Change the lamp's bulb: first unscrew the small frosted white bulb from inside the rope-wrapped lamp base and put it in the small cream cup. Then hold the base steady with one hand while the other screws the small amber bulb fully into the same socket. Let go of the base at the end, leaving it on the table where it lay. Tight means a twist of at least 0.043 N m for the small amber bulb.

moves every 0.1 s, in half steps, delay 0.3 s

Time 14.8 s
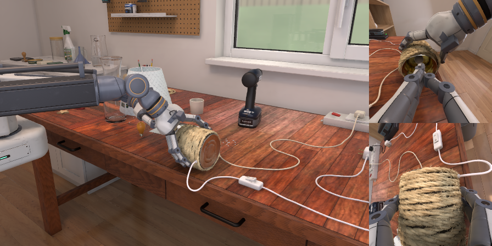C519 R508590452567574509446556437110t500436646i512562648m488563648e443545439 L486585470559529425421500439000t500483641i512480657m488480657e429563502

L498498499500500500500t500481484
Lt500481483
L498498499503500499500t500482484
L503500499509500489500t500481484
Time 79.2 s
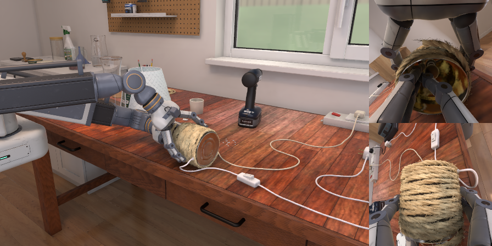C519 R505589458567574505443556440110t500436646i512562648m488564648e440544446 L503591465573506432441555441000t500479640i512481657m488479657e437579495

L498502499416494581500t500488490
L498502499417494581500t500489491i500502499
L496500498417494581500t500491493
L496500498416494581500t500490493i500502499m500506498
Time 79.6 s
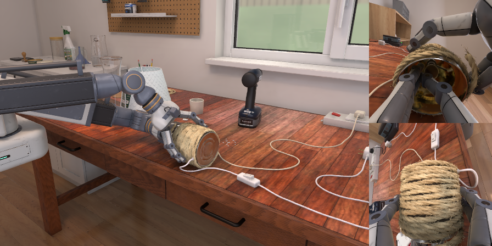C519 R505589458568574505443556440110t500436646i512562648m488564648e440545446 L504592465573505432435474428000t500478639i512479657m488479657e437580495

L495500496416494581500i500503498m500506498
L495498496416494581500i500504498m500507498
L495496496416494581500t500493494i500504499m500506498
L497496497422494577500t500493494
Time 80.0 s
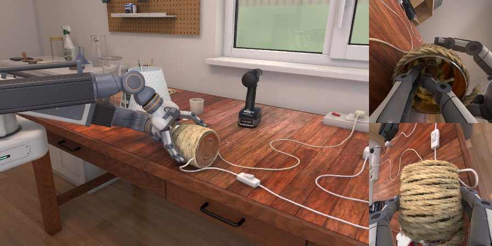C519 R505589458568573505444556440110t500436646i512562648m488564648e440545446 L503593464573506432480407471000t500476639i512479656m488478656e437580495

L503484499449496550500i500504500m500506499
L508474501485498513500i500504500
L503476497531502470500t500493494i500504500m500506500
L499484493565506437500t500494494i500507500
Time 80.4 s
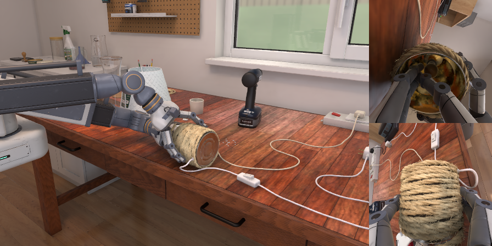C519 R505589458568573505444556440110t500436646i512562648m488564648e439545446 L503592464573506432526405520000t500476639i512478656m488479655e437580495

L493488490580506420500i500509499m500510499
L493492490583506417500i500512498m500516496
L493496490584506415500t500494495i500514498m500517496
L494498493586508416500i500516497m500514497
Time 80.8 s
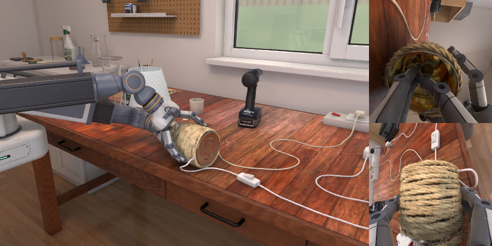C519 R505589457568573505444557440110t500436646i512562648m488563648e440544446 L503590463573507432495401485000t500475638i512473657m488476657e437577494

L494498493586508416500i500519497m500514497
L494498493584508415500t500493494i500519496m500515497
L496500494584508415500t500492494i500522495m500516496
L497502497587508414500m500518496
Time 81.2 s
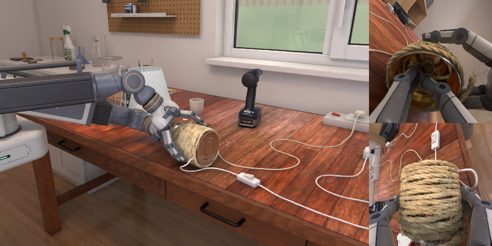C519 R505589457568573505444557440110t500436646i512562648m488564648e439544446 L502591462573507432451436440000t500476638i512474657m488479656e436578493

L497504497587508414500t500491493i500523495m500519496
L497504497586508416500t500490490i500523495m500520498
L499504497585508418500t500492493i500512498m500517497
L503504499587510418500i500513498m500508498
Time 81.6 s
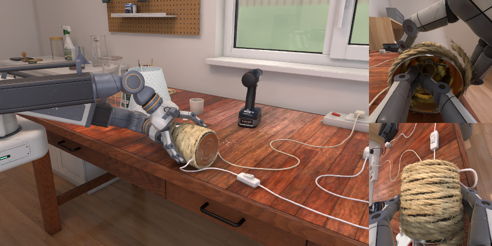C519 R505589457567574505443556440110t500437646i512564648m488565648e439544445 L502593462574506433433515427000t500476639i512478656m488480655e435579493

L504504502588510417500i500515498m500505497
L504504502588508417500i500518497m500507497
L505504502587506418500i500520496m500505498
L506502505582506425500i500521496
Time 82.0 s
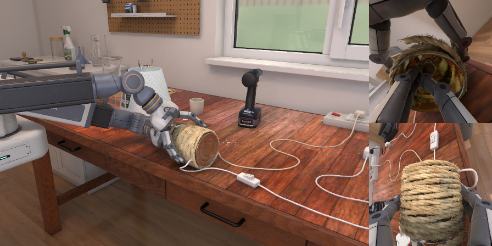C519 R505589457568574505443556440110t500437646i512564648m488565648e439545445 L503594463574506433460584463000t500477639i512476657m488480656e436581493

L504502502555504450500i500524495
Li500526494m500506500
Lt500493493i500527493
Li500529492m500506500
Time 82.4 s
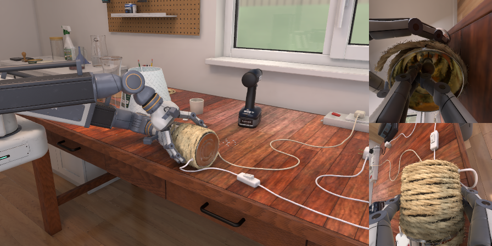C519 R505589457567574505443556440110t500437646i512564648m488565648e440545446 L504594464574505432513597521000t500475638i512474657m488479655e438582495

L500502500t500492493
L496490498i500528492
L492480499502500501500m500506499
L489482506497500507500t500489490i500521494
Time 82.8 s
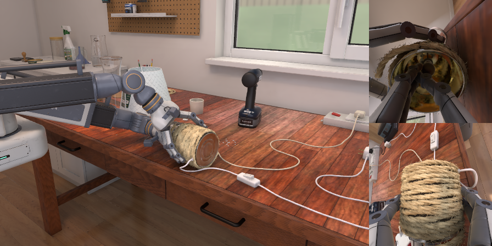C519 R505589457567574505443556439110t500437646i512564648m488565648e440545446 L504593464573505432515596523000t500476638i512476656m488478656e438582495

L483488514491500516500t500489490i500506499m500504499
L472492527480500530500t500491492i500501500m500505499
L461492537470502543500t500491491i500501500m500506500
L457492542466500552500t500492492i500502500m500505500
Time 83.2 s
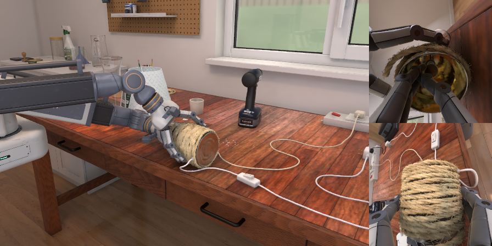C519 R505589458567574505443556440110t500437646i512563648m488565648e440544446 L502591465573507432509598520000t500477639i512482655m488481656e436578496

L454490543465500559500t500490492m500505499
L454476543471498564500t500492494m500508498
L455460546480496570500m500505498
L456450548484494574500t500491493
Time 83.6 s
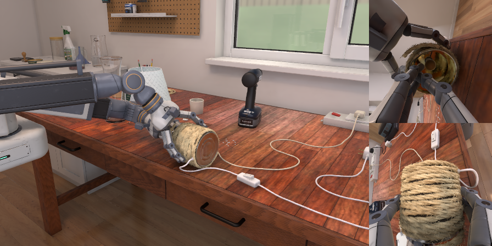C519 R505589458567574505443556440110t500437646i512563648m488565648e440545446 L494591472570514430479598499000t500477638i512479656m488479657e432575501

R499500497 L457448551489492574500t500492494i500503499
R497498503500498500500 L455448561498482569500t500491493
R493496510500492500500 L453452571506474564500t500490491
R485494524500484500500 L450454576511468558500t500491493m500506499
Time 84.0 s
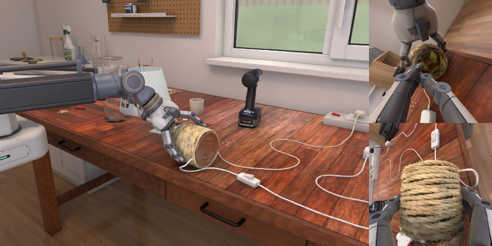C519 R505589458568574505444556440110t500437646i512563648m488565648e439545446 L483582484558540429431570482000t500476638i512478656m488479655e428555511

R479492537500478500500 L453458580515466555500t500494495i500504499
R476492544502474501500 L456460579516466551500t500492494
R478494545502472501500 L459462572516468547500m500506498
R476496544500472500500 L469470554515476535500t500493495
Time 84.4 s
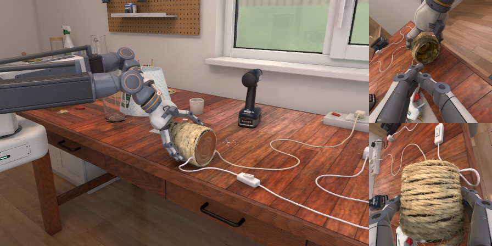C519 R502589463567574512450556434110t500437646i512564648m488565648e438544447 L473573500549567445413537467000t500475638i512478655m488478655e424536517

R476498544500472500500 L480480535509486524500t500492495i500504500
R477498542500474500500 L491490516503494512500t500493494m500506499
R481500538500476500500 Li500505500
R484502526502482501500 Li500505500m500507500
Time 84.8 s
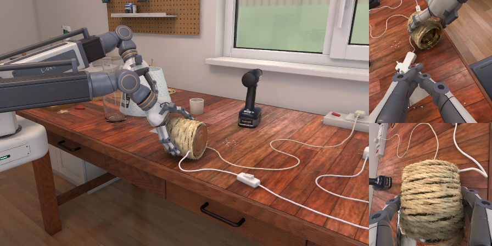C519 R498589471563574523462556426110t500437647i512564648m488565648e436544448 L466568512539582459413519455000t500474638i512478655m488478655e425525519

R489502515502488501500
R494502508 Li500505499
hold
R497502501 L498498499
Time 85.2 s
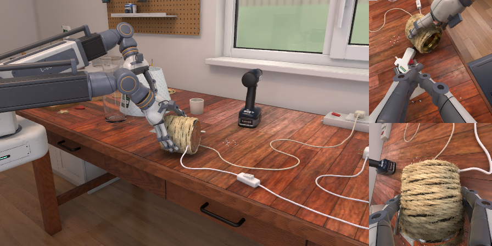C519 R494589479559574533474556421110t500437646i512564648m488565648e435544449 L466567513537584460413516453000t500475638i512477656m488478655e426523520

Lm500507499
Rt500519502i500486502m500486502
R497498501t500506501i500495501m500495501 Lt500492494i500504499m500507498
R497496501t500499500i500501500m500501500 Lt500492495
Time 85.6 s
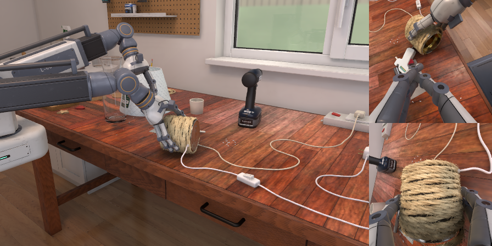C519 R494589479559574533475556421110t500437646i512564648m488565648e435544449 L466568513537584460413516453000t500475638i512477655m488478656e426523520

R498494499t500498500i500502500m500502500
Rt500497500i500503500m500503500 Lt500493494i500505499
Rt500496500i500504500m500503500 Li500505500m500507499
Rt500489498i500512496m500512495 Lt500495495m500507500
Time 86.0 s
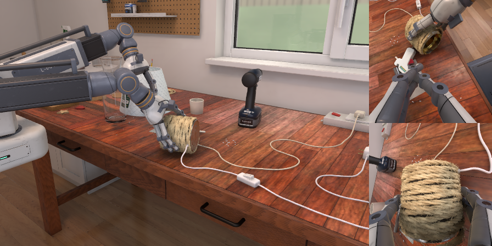C519 R494589479558574534475556421114t500435646i512566647m488567647e435544449 L466568513537584460413516453000t500473638i512477655m488478655e426523520

R499496497t500490498i500510497m500510496 Lt500492492
Rt500493498m500507498 Lt500495495
Rt500495498i500503499
R499496497t500496498i500502499m500501500 Lt500494495
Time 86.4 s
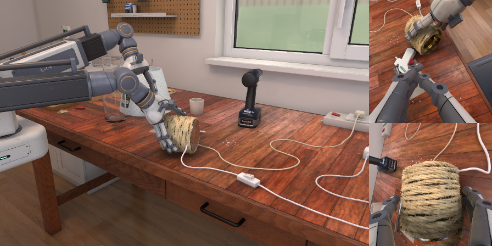C519 R494589479558574534475556421126t500427645i512574646m488574645e435544449 L466568513537584460413516453000t500474638i512477656m488477656e426523520

R496488494t500493496i500505497m500504497 Lm500507498
R495478487t500495497
R491462476 Li500504500
R488448468 Lm500506499
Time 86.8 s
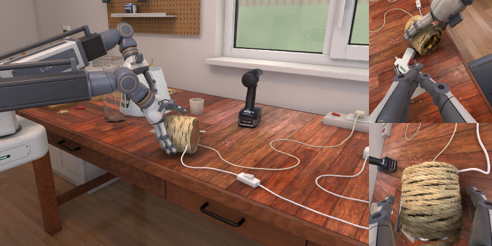C519 R494588479558574534474556421126t500420643i512579644m488579644e435544449 L466568513537584460413516453000t500475638i512477656m488478656e426523520

R486440463
R487438461 Lt500493494m500506500
R487440461
R488442464 Lt500494495
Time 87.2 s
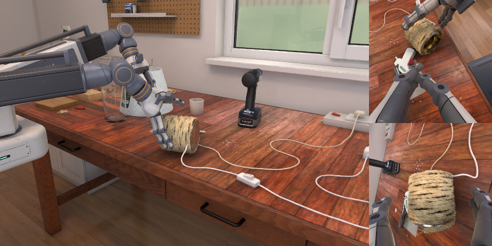C519 R492580474558574534474556421126t500416640i512583641m488583641e433538445 L466568513537584460413516453000t500475638i512477656m488478655e426523520

R491456472 Li500504499
R493470481
Lt500493495
Li500504499
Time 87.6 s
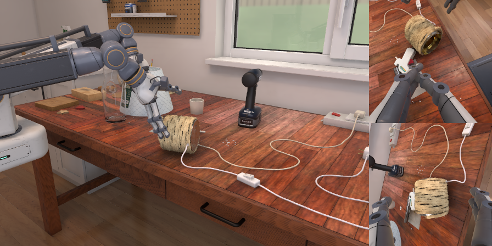C519 R490568466558574534475556421126t500416640i512583641m488583641e431528438 L466568513537584460413516453000t500475639i512477656m488478656e426523520

Lm500507498
Li500504500
R498496499
hold
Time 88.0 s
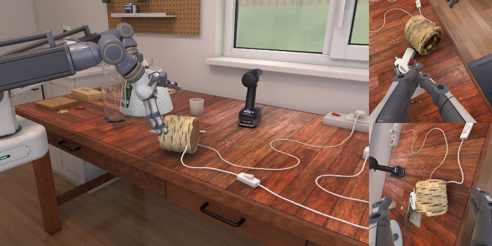C519 R490566465558574534475556421126t500416640i512583641m488583641e430525436 L466568513537584460413516453000t500475639i512477655m488478656e426523520

Lm500506499
Lm500506500
Lt500494494
Li500505499m500507500
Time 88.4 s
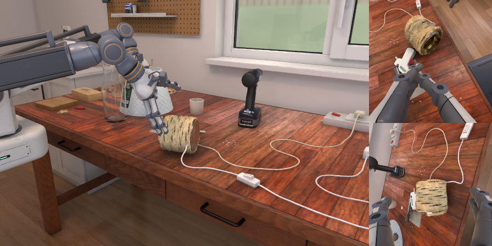C519 R490566465558574534475556421126t500416640i512583641m488583641e430525437 L466568513537584460413516453000t500474639i512477656m488478655e426523520

hold
Lm500507499
hold
hold
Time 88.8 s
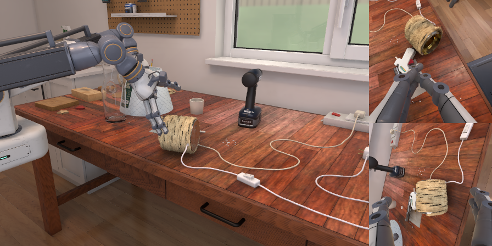C519 R490566465558574534475556421126t500416640i512583641m488583641e430525437 L466568513537584460413516453000t500475638i512478656m488478656e426523520

Lt500493495i500504500m500506498
hold
Lm500506498
Lm500506499
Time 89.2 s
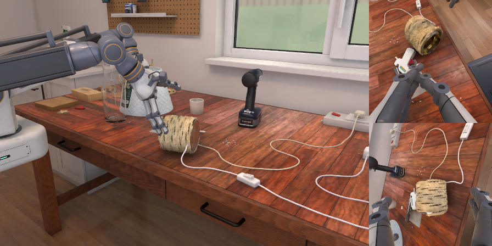C519 R490566465558574534475556421126t500416640i512583641m488583641e430525437 L466568513537584460413516453000t500475639i512478656m488478656e426523520

Lt500493494
Lm500506500
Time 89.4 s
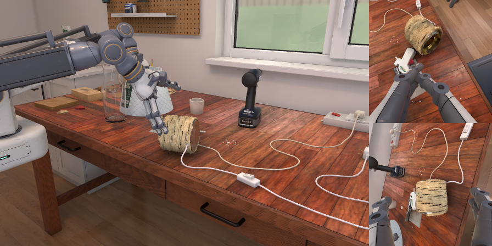C519 R490566465558574534475556421126t500416640i512583641m488583641e430525437 L466568513537584460413516453000t500475639i512477656m488478655e426523520

hold
Li500505499m500507500
hold
Lt500493495m500507499
hold
Lm500507498
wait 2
Li500505500
hold
Lt500494494i500505500m500507500
hold
Lt500492493i500506499
Li500504499
Li500504499
Li500504499m500510497
done
